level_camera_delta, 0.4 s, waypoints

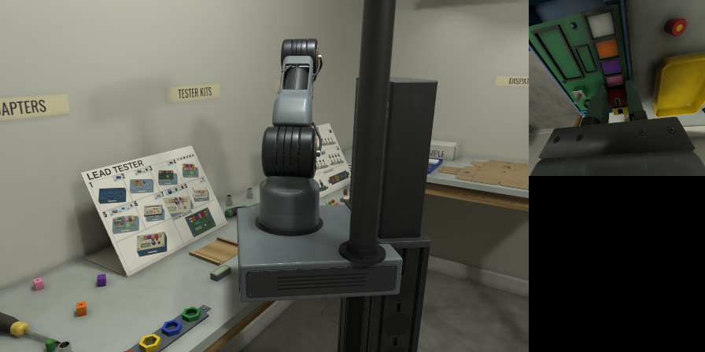R 115 489 1209, 0 100 0, -81 0 58, 28. Base. Camera 540, 0 28 96, 100 1 0

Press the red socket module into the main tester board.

R469477493500498500500 B500500500
